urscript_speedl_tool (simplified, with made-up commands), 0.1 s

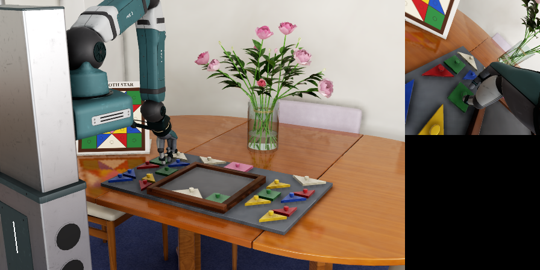R -130 578 1632, -5 100 2, 47 1 88, 10, tips 15 29 124, 16 65 125, 7 43 74. Base. Camera 1338, 0 29 96, 100 1 0

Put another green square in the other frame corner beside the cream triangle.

speedl(in_tool([-0.006, 0.000, 0.059, -0.01, -0.04, -0.05]), a=5)
rq_move(227)
set_thumb([0.000, 0.000, 0.000])
set_index([0.000, 0.000, 0.000])
set_middle([0.000, 0.000, 0.000])
set_base([0.000, 0.000, 0.00])
